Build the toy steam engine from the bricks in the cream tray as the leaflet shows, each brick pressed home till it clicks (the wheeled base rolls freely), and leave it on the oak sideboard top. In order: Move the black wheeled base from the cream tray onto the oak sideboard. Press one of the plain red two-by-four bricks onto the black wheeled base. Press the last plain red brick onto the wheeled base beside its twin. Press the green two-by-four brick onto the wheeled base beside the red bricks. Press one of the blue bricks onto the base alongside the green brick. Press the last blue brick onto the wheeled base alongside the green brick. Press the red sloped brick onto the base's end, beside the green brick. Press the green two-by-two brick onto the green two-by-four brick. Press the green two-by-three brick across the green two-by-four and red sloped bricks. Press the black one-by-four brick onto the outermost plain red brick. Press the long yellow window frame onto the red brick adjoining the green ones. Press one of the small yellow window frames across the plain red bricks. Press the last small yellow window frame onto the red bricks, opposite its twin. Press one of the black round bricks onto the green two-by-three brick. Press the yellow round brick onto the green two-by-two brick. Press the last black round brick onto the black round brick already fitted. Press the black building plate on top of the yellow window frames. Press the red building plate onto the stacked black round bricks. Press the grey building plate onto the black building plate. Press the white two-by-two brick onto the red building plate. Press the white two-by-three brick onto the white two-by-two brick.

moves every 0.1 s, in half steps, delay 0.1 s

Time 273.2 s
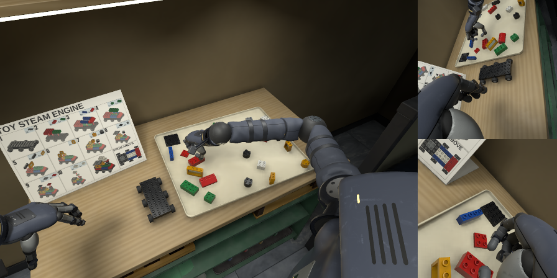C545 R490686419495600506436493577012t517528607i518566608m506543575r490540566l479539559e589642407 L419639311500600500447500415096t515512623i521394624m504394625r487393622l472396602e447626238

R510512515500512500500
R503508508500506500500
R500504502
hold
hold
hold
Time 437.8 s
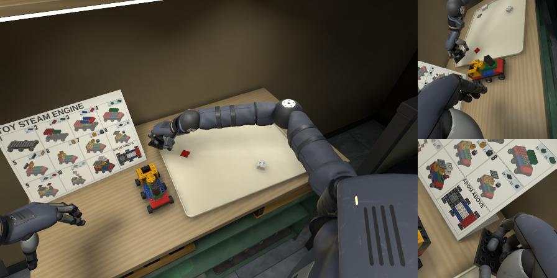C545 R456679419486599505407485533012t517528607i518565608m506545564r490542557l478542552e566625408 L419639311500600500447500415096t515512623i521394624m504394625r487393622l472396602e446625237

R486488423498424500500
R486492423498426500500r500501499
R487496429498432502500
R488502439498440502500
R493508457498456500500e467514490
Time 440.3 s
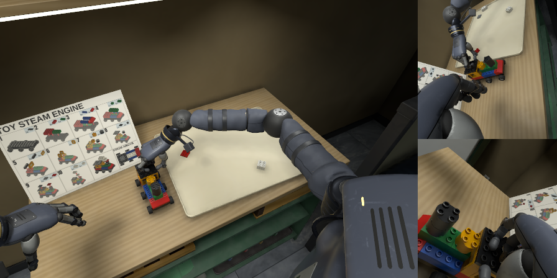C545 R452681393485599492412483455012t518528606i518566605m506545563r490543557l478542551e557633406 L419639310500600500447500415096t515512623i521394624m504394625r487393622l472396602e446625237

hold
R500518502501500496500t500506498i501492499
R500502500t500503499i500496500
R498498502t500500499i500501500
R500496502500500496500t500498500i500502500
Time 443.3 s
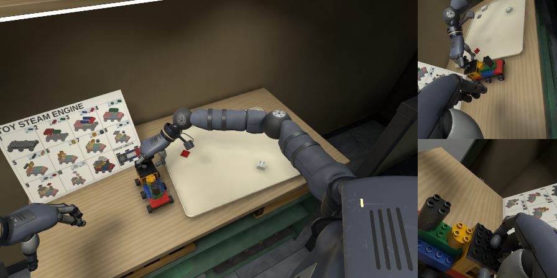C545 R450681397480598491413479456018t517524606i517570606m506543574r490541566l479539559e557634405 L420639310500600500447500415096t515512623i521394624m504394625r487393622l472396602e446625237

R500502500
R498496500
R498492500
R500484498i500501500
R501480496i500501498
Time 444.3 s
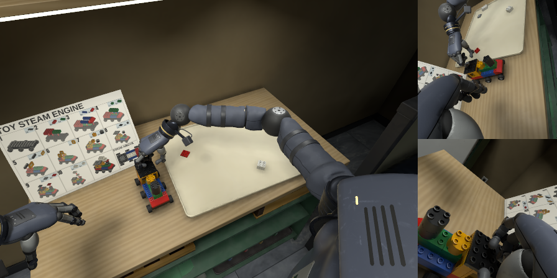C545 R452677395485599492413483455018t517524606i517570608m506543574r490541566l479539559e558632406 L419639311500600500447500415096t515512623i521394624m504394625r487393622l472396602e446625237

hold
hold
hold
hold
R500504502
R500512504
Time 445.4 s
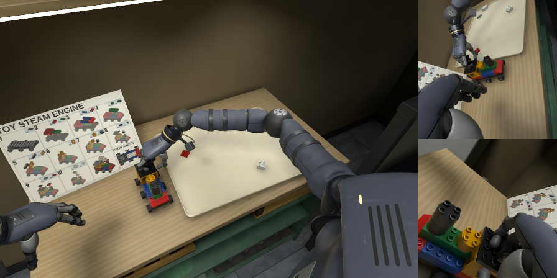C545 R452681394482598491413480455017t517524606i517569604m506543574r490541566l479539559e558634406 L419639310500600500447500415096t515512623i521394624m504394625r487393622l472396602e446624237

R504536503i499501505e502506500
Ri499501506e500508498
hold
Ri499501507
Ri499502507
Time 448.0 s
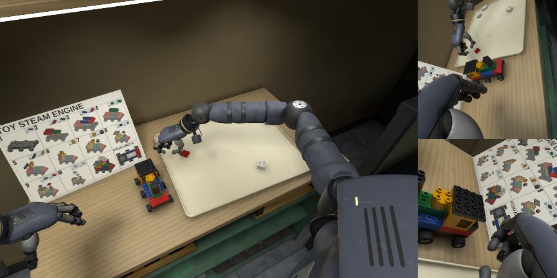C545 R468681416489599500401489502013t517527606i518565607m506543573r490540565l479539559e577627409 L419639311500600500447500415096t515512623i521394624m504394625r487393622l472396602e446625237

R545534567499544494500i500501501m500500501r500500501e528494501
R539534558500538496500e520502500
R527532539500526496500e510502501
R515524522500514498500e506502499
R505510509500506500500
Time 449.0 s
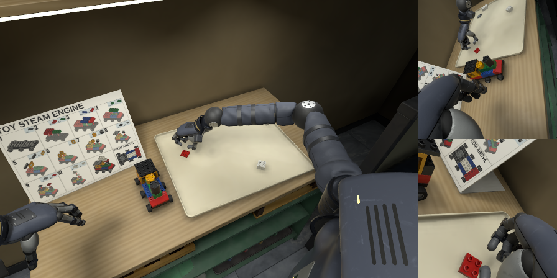C545 R479691432493600502407493537012t517528606i518566608m506543574r490540566l478539559e581628409 L419639311500600500447500415096t515512623i521394624m504394625r487393622l472396602e446625237

R500542500
R502534500
R500522500
R500514500
R500508498
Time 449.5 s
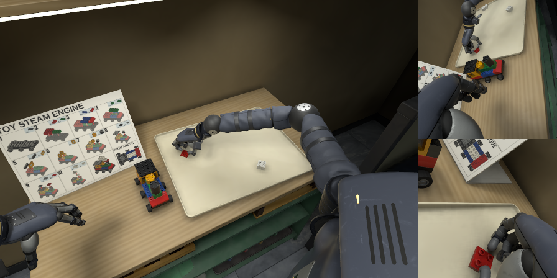C545 R478700432494600503407494537012t517528606i518566608m506543574r490540566l478539559e579631409 L419639311500600500447500415096t515512623i521394624m504394625r487393622l472396602e446625237

hold
hold
hold
Rt500505500i500495500
hold
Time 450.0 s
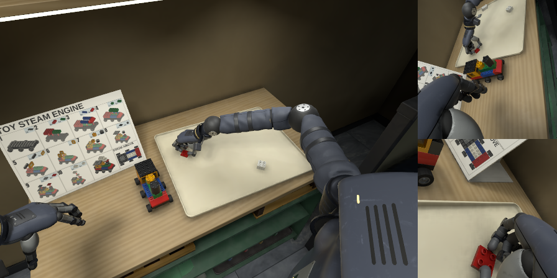C545 R478701432494600503407494537012t517528606i518566608m506543574r490540566l478539559e579631409 L419639311500600500447500415096t515512623i521394624m504394625r487393622l472396602e446625237

Ri500495500
Rt500499500i500499499
Rt501501499i501496498m500500499r500500499
Rt501504497i501494496m500500497r500500497l501500497
Rt501507497i501492497m500500497
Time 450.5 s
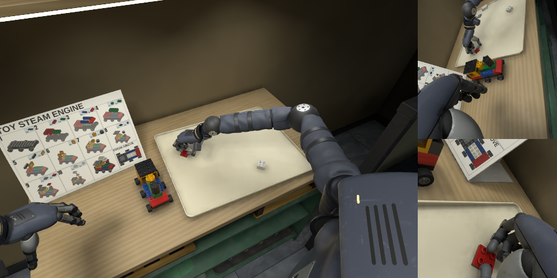C545 R478701432494600503407494537008t517530606i518562608m506543573r490540565l478539559e579631409 L419639311500600500447500415096t515512623i521394624m504394625r487393622l472396602e446625237

R500494500i501493497m500500497r500500497
R497468492500498500500m500500497r500500497l501500498
R494438481500492502500t500504498i501495498m500500497l501500498
R485418458500480500500t500503498i501496498m500500497r500500497l500500498
R475414433500470500500m500500497l500500498
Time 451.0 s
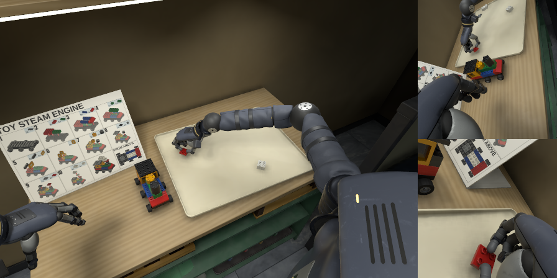C545 R477692429493600503406493533007t518531606i518562608m506543568r490540561l479539555e581628409 L419639311500600500447500415096t515512623i521394624m504394625r487393622l472396602e446625237

R467424413500462500500i501495498r500501498l500501498e484474502
R466440403500456498500t500504498m500501498
R463452400500454498500t500503498m500501498r500501498l500501499
R461462396498452500500i501496498r499501499l500501499
R461470394498452500500r499501499
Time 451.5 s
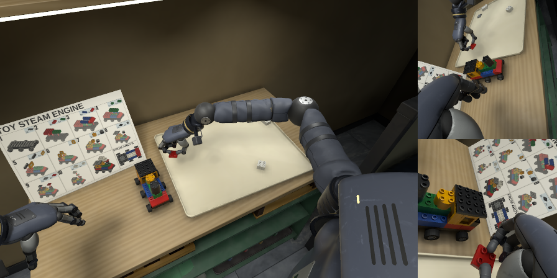C545 R468674404494600501400494495008t518531606i518562608m506544564r490541558l479541552e573624409 L419639311500600500447500415096t515512623i521394624m504394625r487393622l472396602e446625237

R463478394498452500500i501495498e443494493 Le498500500
R466488402498456500500m500500501r500501500e440494489
R467496413500460500500
R476506438500472500500
R487512463498484500500
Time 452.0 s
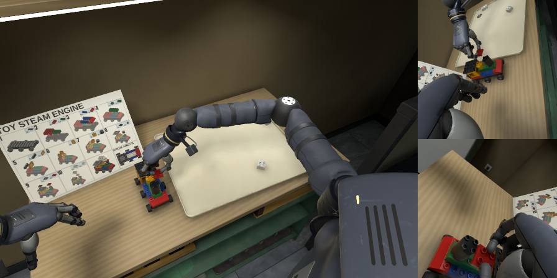C545 R458671378494600498411494455008t518531606i518562608m506544565r490542557l478541552e559624407 L419639311500600500447500415096t515512623i521394624m504394625r487393622l472396602e446625237

R496508484498492500500l500500501
hold
hold
hold
R500506502500498502500
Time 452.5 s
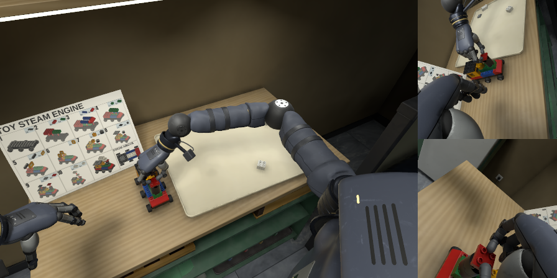C545 R457672375494600497413493450008t518531606i518562608m506544565r490542558l478541553e557624406 L419639311500600500447500415096t515512623i521394624m504394625r487393622l472396602e446625237

R502510502
R502510502502498500500
R502508502
R500504498
R498504498
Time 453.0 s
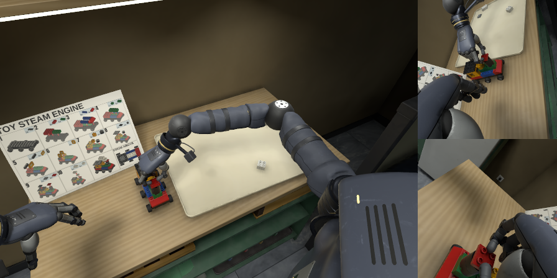C545 R457674375494600498414493449008t518531606i518562608m506544565r490542558l478541553e557625406 L419639311500600500447500415096t515512623i521394624m504394625r487393622l472396602e446625237

R500506500t500504498i501494497m500500499r500500499l500500499
R502510500t500505498i501493497r500501499
R502522500t500506497i501492496m500501498
R502532502t500507497r500501499l501500499
R502530502i501491496
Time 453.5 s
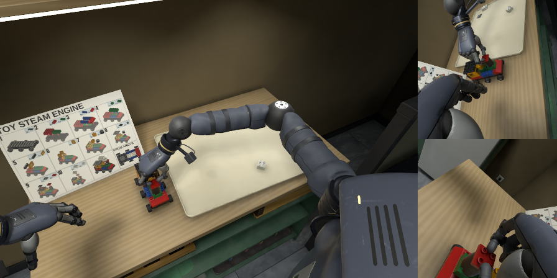C545 R458675375493600498414493449008t517531605i518563608m506545563r490543557l478541552e558626406 L419639311500600500447500415096t515512623i521394624m504394625r487393622l472396602e446625237

Rt501507498
hold
hold
hold
R500512502500500498500t501505499i502492498
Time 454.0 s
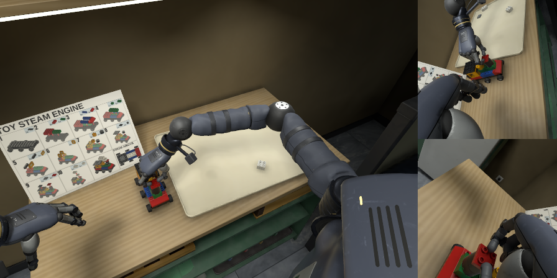C545 R458675375493600498414493449008t517531605i518563607m506545563r490543556l479541551e558626406 L419639311500600500447500415096t515512623i521394624m504394625r487393622l472396602e446625237

R500502500t500502499i500497499
R498500500t500499500i500501500
R500496504t500498500i500502500
R514484516500508500500t500497500i500503500
R531474534500518500500e542480513
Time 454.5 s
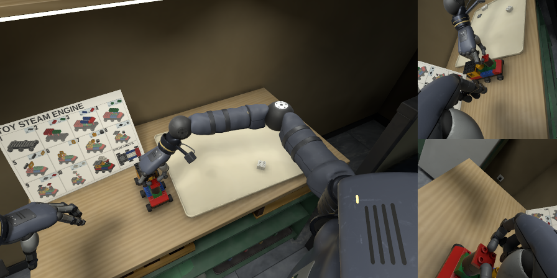C545 R459674377494600498413494451011t517529605i518565608m506545563r490543556l479541551e559626407 L419639311500600500447500415096t515512623i521394624m504394625r487393622l472396602e446625237

R554480560498530500500m500500501r500499501l500500501e572482515
R571492582498540500500m500499505r500498503l500500503e591490515
R578502591500544500500t500499501m500498507r500497504l500499503e598496510
R578506591500544500500m500498508r500499506l501498505e593496502
R578510589500544500500m500500506r500499505
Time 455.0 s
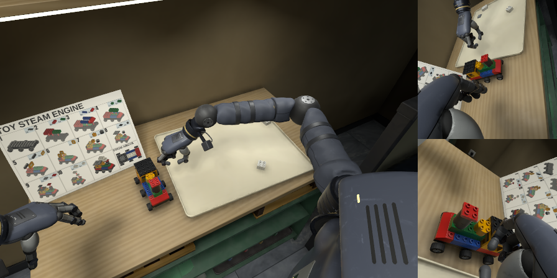C545 R477672398493600499401493485012t517528606i518566608m506543570r490540561l478540555e583623409 L419639311500600500447500415096t515512623i521394624m504394625r487393622l472396602e446625237

R575510587500544500500r500500504l500500503
R576510589500544498500l500500502
R576510591500542498500m500500501r500500502l500500502
R576512589500542500500
R576514589502544500500
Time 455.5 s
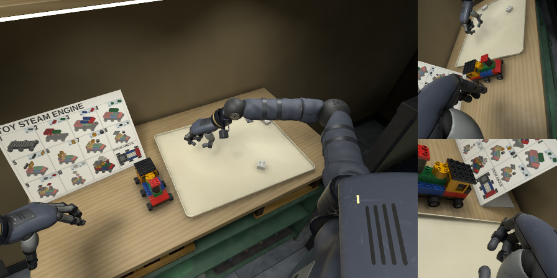C545 R498675423493600502404493526013t517527606i518566608m506544574r490540566l479539559e604624406 L419639311500600500447500415096t515512623i521394624m504394625r487393622l472396602e446625237

R576514589502544500500
R578514589500544500500
R576514589500544500500
R576516589500544498500
R576516589500544498500
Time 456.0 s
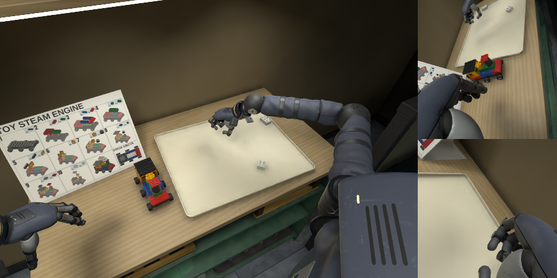C545 R519679447494600504423493563013t517527606i518566608m506544574r490540566l479539559e616624402 L419639311500600500447500415096t515512623i521394624m504394625r487393622l472396602e446625237

R576518589502544500500
R575518587502544500500
R575520587500544500500
R576522589500542500500
R573522588502542500500
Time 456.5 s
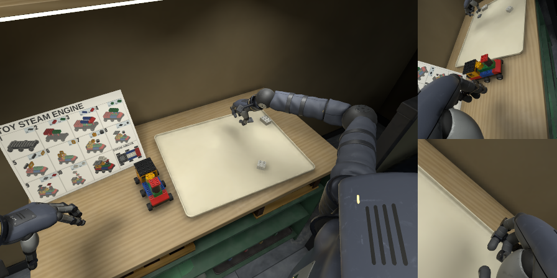C545 R540684472496600506455493589013t517527606i518566608m506544574r490540566l479539559e618624401 L419639311500600500447500415096t515512623i521394624m504394625r487393622l472396602e446625237

R568524580502540498500
R559524569502534498500
R540522549502524500500
R524520529500514500500
R510512513500506500500
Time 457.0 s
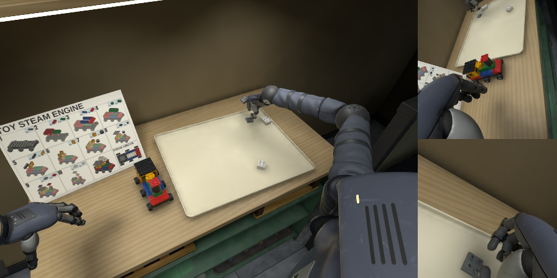C545 R554690488498600506480493598013t517527606i518566608m506544574r490540566l479539559e613626403 L419639311500600500447500415096t515512623i521394624m504394625r487393622l472396602e446625237

hold
hold
hold
R498518500
R496538502502502498500
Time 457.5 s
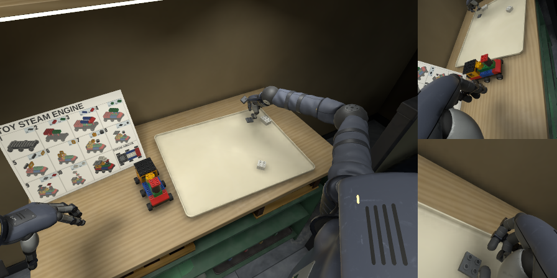C545 R554692488498600507481493598013t517527606i518566608m506544574r490540566l479539559e613626403 L419639311500600500447500415096t515512623i521394624m504394625r487393622l472396602e446625237

R496540502
R498532500500500500500
R502522500
R502514498
hold
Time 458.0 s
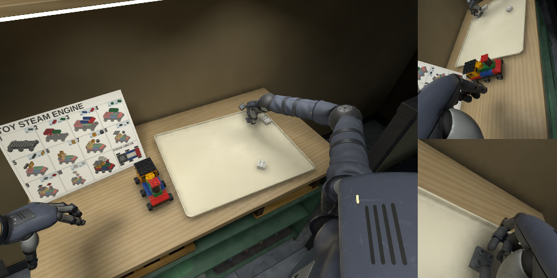C545 R554700489499600507482493598013t517527606i518566608m506544574r490540566l479539559e610627404 L419639311500600500447500415096t515512623i521394624m504394625r487393622l472396602e446625237

R498502500
R498500500
hold
Rt500504500i500496500
Rt500505500i500495500
Ri500495500
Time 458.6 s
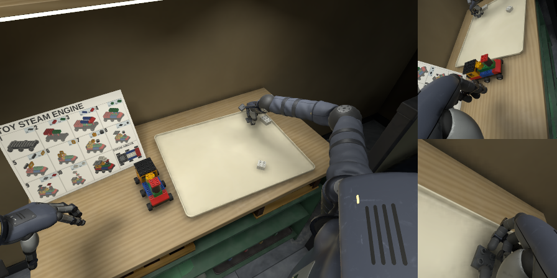C545 R554701489499600507482493598010t517529606i518564608m506544574r490540566l479539559e610627404 L419639311500600500447500415096t515512623i521394624m504394625r487393622l472396602e446625237

Ri500495500
Rt500499499i500498499
Rt501503498i501495497m500500498r500500498l500500498
Rt501506497i502493496m500500497r500500497
Rt501507497m500500497r500500497l501500497
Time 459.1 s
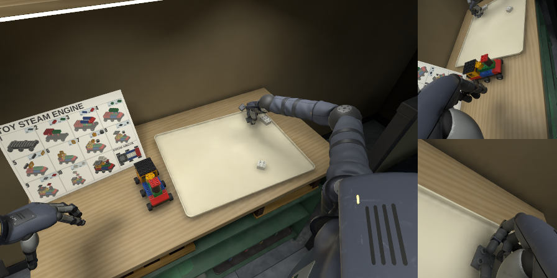C545 R554701489499600507482493598008t518530606i518562608m506544573r490540565l478539558e610627404 L419639311500600500447500415096t515512623i521394624m504394625r487393622l472396602e446625237

R498496496t500508496i501492496m500500497r500500497
R482478484500498500500m500500497r500500497l501501498
R464458470500496500500m500500497r500500497l500501498
R439452447500494500500
R419454430500492500500i502491496m500500497r500501497l500500498
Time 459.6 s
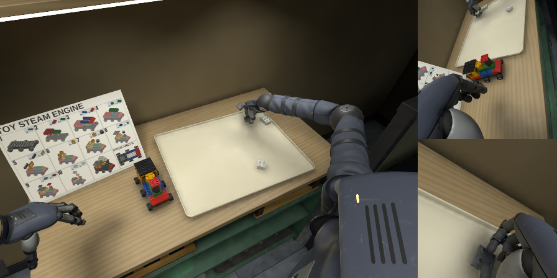C545 R549695484499600507480493598007t518531606i518562608m506544568r490540560l479540555e611626403 L419639311500600500447500415096t515512623i521394624m504394625r487393622l472396602e446625237

R410462423500492500500
R408468423500492500500m500500497r500501498l500501498
R407472421500490500500
R407474419498490500500m500501498r499501498l500501498
R407474419498492500500
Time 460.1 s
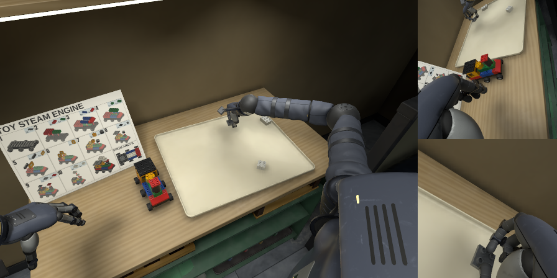C545 R524685463498600508472492596007t518531606i518562609m506544564r490541557l478541552e605627406 L419639311500600500447500415096t515512623i521394624m504394625r487393622l472396602e446625237

R406478421500492500500e443500515
R406480421500490500500e435498514
R405480419500490500500e429496513
R405482417498492500500e425500509
R405482419498492500500
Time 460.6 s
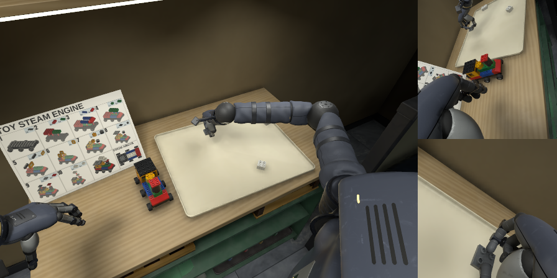C545 R498679441497600507464492593008t518531606i518562609m506545563r490542556l478542551e587627409 L419639311500600500447500415096t515512623i521394624m504394625r487393622l472396602e446625237

R405484419500490498500
R405484419500490500500
R405486419500492500500
R407488419500492500500
R405490419500490500500e404494476
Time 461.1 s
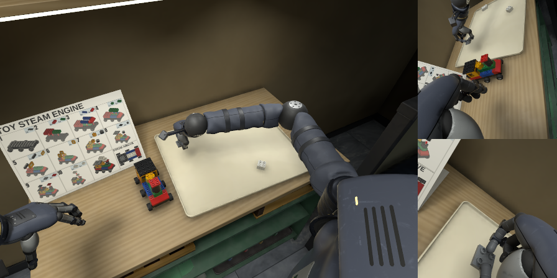C545 R471675419497600507456493590008t518531606i518562609m506545563r490542556l478542551e561628407 L419639311500600500447500415096t515512623i521394624m504394625r487393622l472396602e446625237

R407492419500490500500
R414496424500492502500
R425502435500492502500
R446506454
R468510472500496500500
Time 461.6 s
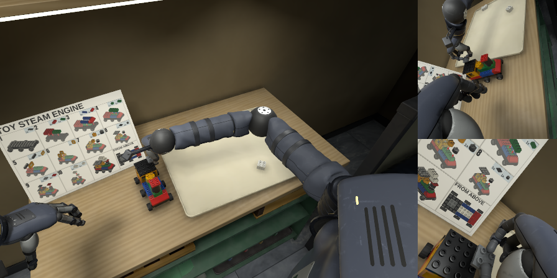C545 R448674399497600507449493586008t518531606i518562609m506545563r490542556l478542551e539628398 L419639311500600500447500415096t515512623i521394624m504394625r487393622l472396602e446625237

R486508488
Rt500507497i501490495r500501500
hold
Rt501506498i502492496
Rt500503499i501495497
